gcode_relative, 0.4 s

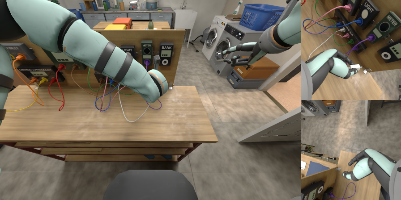R 494 -277 331, 71 54 -45, -1 -64 -77, 13, tips 13 21 104, 13 57 105, 6 36 62. L 507 -40 203, 66 -63 -41, -37 -75 55, 0, tips 13 -31 103, 15 -49 104, 5 -38 53. Base. Head 0 42. Camera 140 -2 507, 65 0 -76, 0 -100 0

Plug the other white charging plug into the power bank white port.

T1 G91 G1 X36.8 Y63.1 Z-29.3 A12.2 B-0.1 C0.2 S12.4
T2 G91 G1 X41.2 Y-26.7 Z41.3 A-14.5 B10.6 C15.3 S0.0
